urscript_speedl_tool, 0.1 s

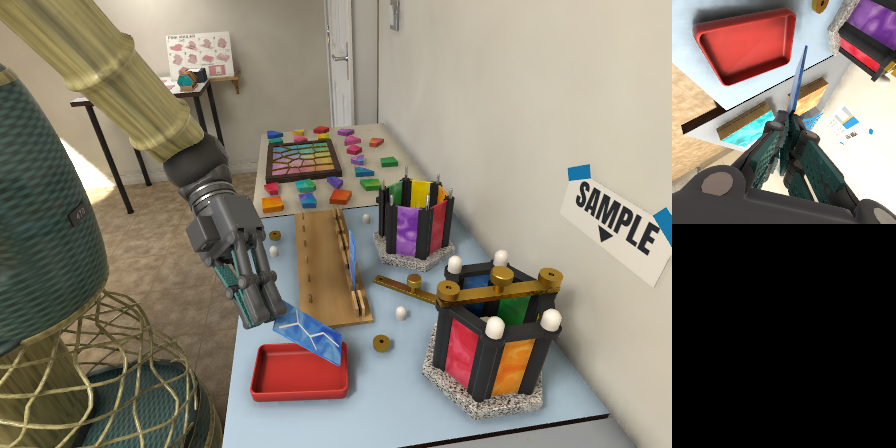R -109 329 336, 43 57 -70, 71 -70 -13, 3. Camera 480, -3 53 85, 100 5 0

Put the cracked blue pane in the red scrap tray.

speedl(in_tool([0.002, -0.005, 0.004, 0.00, 0.00, 0.00]), a=5)
rq_move(255)
